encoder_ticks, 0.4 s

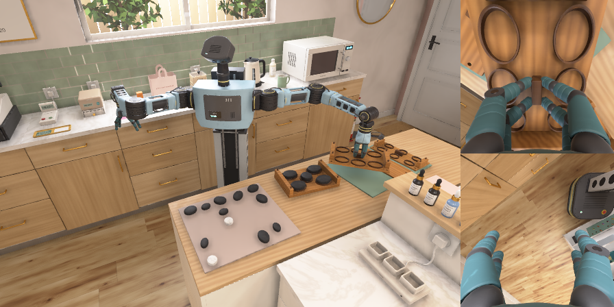R joints 98 26 84 116 83 89 -52, 78 -590 182, 0 0 -100, 0 100 0, 112, tips 19 -66 131, 19 66 131, -19 66 131, -19 -66 131. L joints 91 122 -95 79 -90 85 -55, 152 713 121, 0 0 -100, 98 -21 0, 9, tips 19 12 131, 19 -14 131, -19 -14 131, -19 12 131. Torso joints 681. Base. Camera 1431 273 916, -83 -15 -54, -16 99 -4
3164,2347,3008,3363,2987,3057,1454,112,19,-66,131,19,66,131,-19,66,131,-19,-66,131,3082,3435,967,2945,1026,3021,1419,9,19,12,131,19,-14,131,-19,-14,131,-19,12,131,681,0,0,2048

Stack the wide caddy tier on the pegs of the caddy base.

3164,2348,3009,3362,2987,3057,1455,112,19,-66,131,19,66,131,-19,66,131,-19,-66,131,3064,3472,976,2997,1035,3016,1654,0,19,-9,121,19,16,113,-19,16,113,-19,-16,114,681,0,0,2048
